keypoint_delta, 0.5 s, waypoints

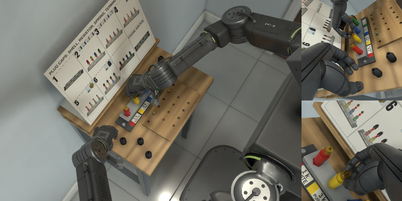R -78 1106 498, 0 100 0, -97 0 26, 6, tips 11 30 104, 20 54 105, 5 42 102, -8 35 47, -18 35 43. L -149 1045 304, 0 100 0, -21 0 -98, 21, tips 13 -23 105, 20 -57 106, 5 -56 106, -8 -34 55, -18 -32 50. Base. Camera 1189, -2 92 39, 100 2 0

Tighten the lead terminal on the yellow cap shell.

R500500500515500497486500503t502493501i500503500m501513503r500499507l500499505 L500500500499500496501500505t500500500r500500500l500500500 B500500500
